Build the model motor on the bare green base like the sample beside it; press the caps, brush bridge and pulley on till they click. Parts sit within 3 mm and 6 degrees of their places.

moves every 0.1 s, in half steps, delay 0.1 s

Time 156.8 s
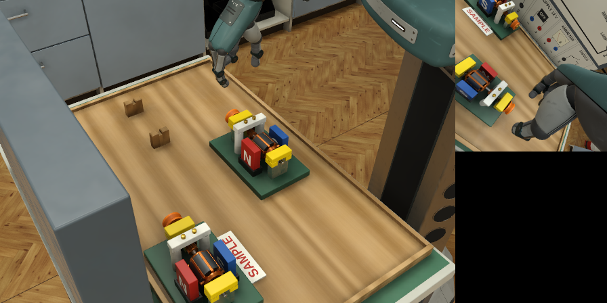C544 R500626431516597520420525445034t514513624i515581625m506544574e558496462

hold
R501520496495500507500t500498500i500501500
R504542489491500516500
R505560485486500523500
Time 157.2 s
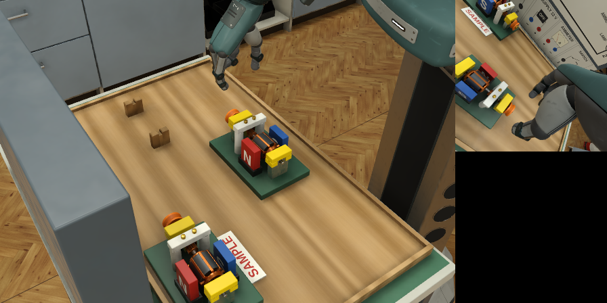C544 R500629431513598518419521445034t514513624i515581625m506544574e557496461

R505568485484502525500
R506564487486502521500
R504556491490500514500t501500500
R503546495495500507500
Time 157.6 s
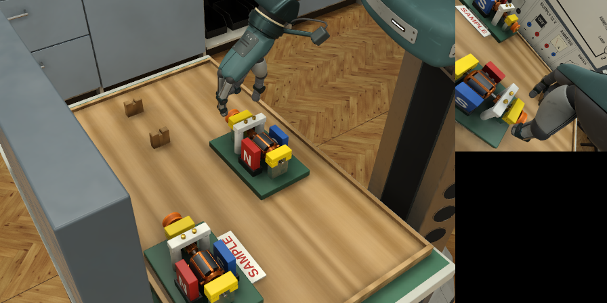C544 R500643427498600508417503444036t514512624i515582625m506544574e545503454

R502534498
R500518500
hold
hold
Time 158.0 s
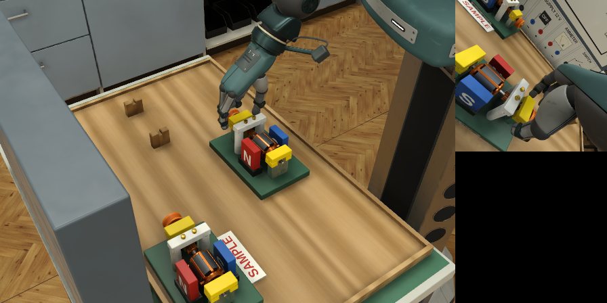C544 R500649427496600507417500444036t515512624i515582625m506544574e538509450

hold
Rt500505500i500495500
hold
Ri500495500
Rt500504500i500495500
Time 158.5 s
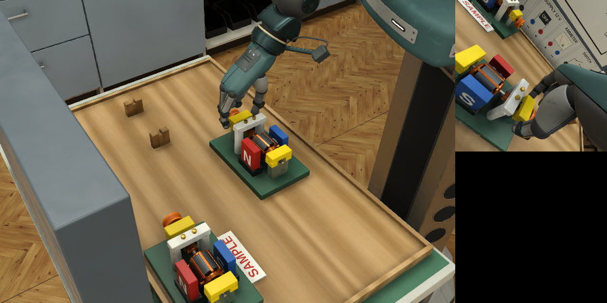C544 R500649427496600507417500444030t515515624i515578625m506544574e538509450

Rt500504500i500495500
Rt500504500i500495500
Rt500504500i500499500
Rt500501500i500498500
Rt500505499i501494499m500500499
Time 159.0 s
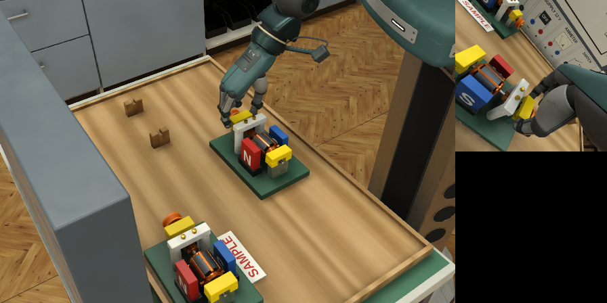C544 R500649427496600507417500444025t515519625i515575626m506544574e538509450

Rt500509498i501489498m501500497
Rt500511498i501487498
Rm500500497
R502498500t501511498i502487498m500500497
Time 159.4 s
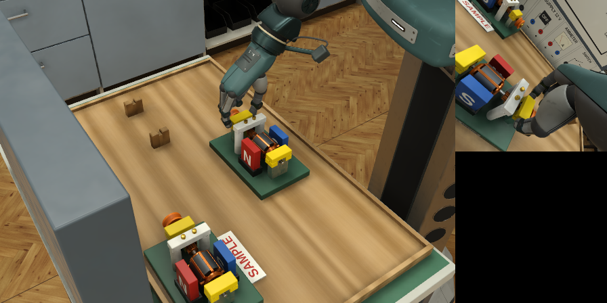C544 R500649427496600507417500444023t515520624i515573625m507544572e538509450

R500496500m500500497
R500494500m500500497
R500492500
Ri501487497m500500497
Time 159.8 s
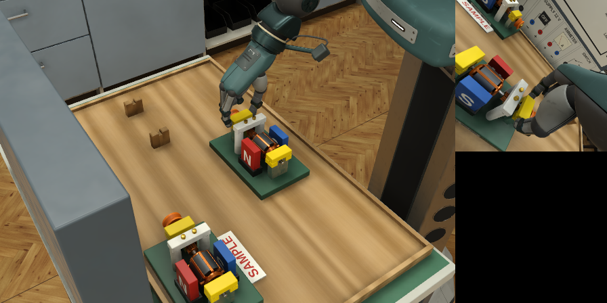C544 R500648427496600507417500444023t515520624i516573626m506544569e539509450

hold
R500498500
Rm500500497
hold
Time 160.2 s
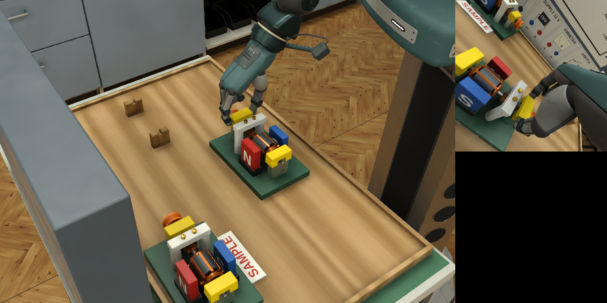C544 R500647427496600507417500444023t515520624i516573625m506544566e539508451

R502504500t502523495i502478494m500501499
R502510500t504537487i505464486
R500512500t505544482i507457481
R500514500t505545481i508456480m500500499
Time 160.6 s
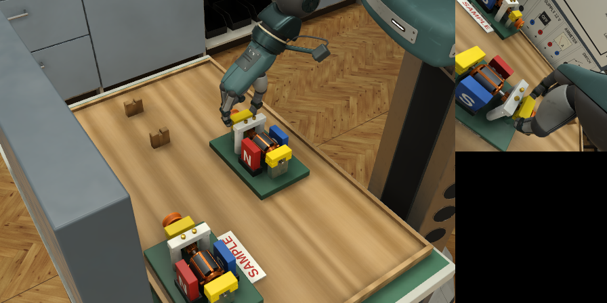C544 R500649427496600507417500444022t516521624i514572625m506545564e538509450

R500514500
R500518500m500500499
R500522500
R500526500
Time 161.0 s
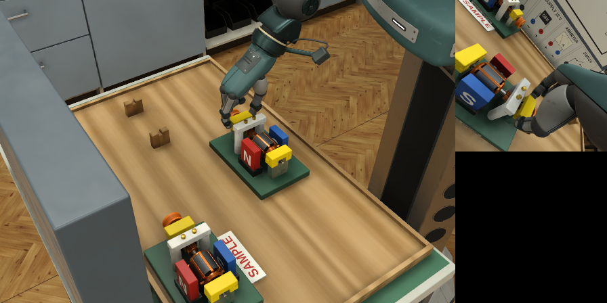C544 R500650427495600506417500444021t516522624i514572625m506545563e537510449

R500528500
hold
hold
hold
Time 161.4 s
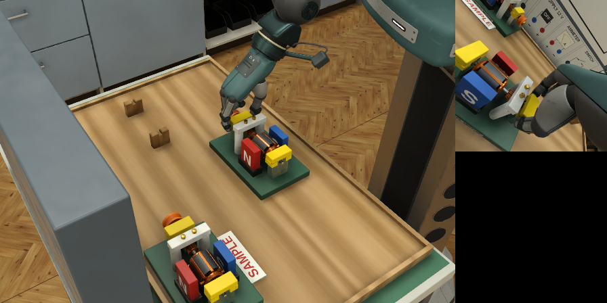C544 R500651427495600506417500444021t516522624i514572625m506545563e536512449

R500504500t503534488i506465488
R500496500t501512498i502487498
R500494500t500499500i500501500
R502494500t500497500i499503500
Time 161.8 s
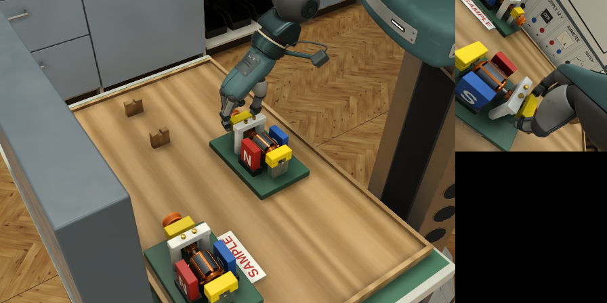C544 R500651427496600507417500444023t516521624i515573625m506545563e536511449

R500492500t500496500i500505500
R500488500t500486499i500513499m500499505
R500470500t500488500i501512500m500498507
R500450500t500492500i501506500m500499509
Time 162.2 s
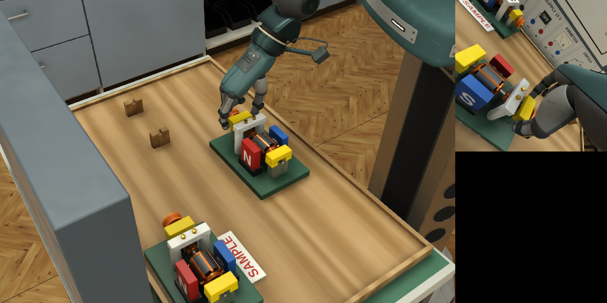C544 R500649427496600507417500444035t516513624i514582625m506544565e538510450

R499432504505500493500t500499500i501500500
R497428509509500484500t499501500m500501504
R496436511514500477500
R496448513515500473500i500499500
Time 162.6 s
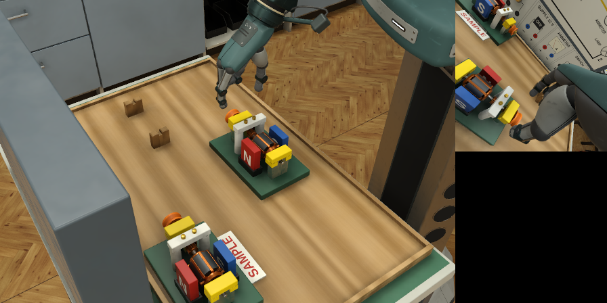C544 R500634428503599511417509445040t515509624i515585625m506544573e550500457

R496462511512502477500m500500501
R497474509509500484500
R499486504504500491500
hold
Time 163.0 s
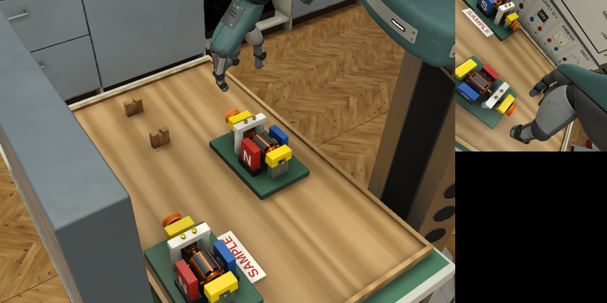C544 R500627430517597519419524446040t515509624i515584625m506544574e557496461

hold
hold
hold
hold
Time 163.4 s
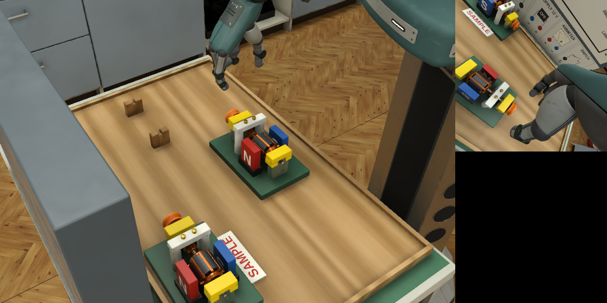C544 R500627431518596519420526447040t515509624i515584625m506544574e557496461

hold
hold
hold
hold
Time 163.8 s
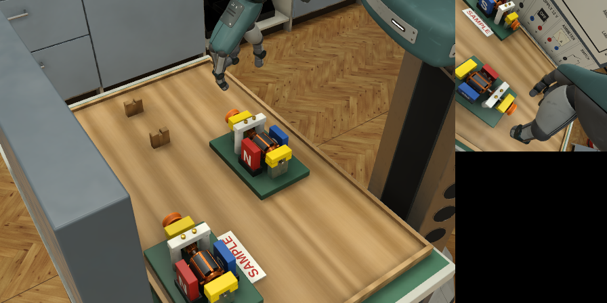C544 R500627431518596519420526447040t515509624i515584625m506544574e557496461

done
